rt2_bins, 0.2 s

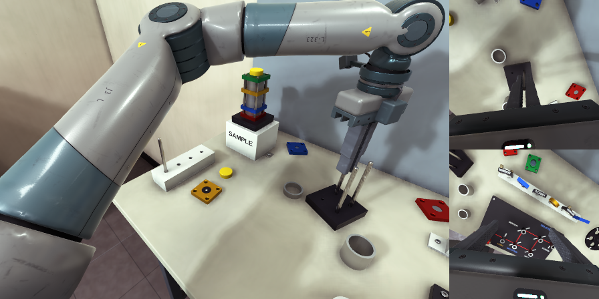R 365 -374 239, 0 0 -100, 0 -100 0, 128. L 567 -65 104, 0 -1 -100, 72 -69 0, 7. Base. Head 23 35. Camera 135 33 397, 76 32 -57, 39 -92 0

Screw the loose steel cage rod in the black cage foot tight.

0 128 128 128 128 128 128 0 128 128 128 128 128 120 255 128 128 128 128 128
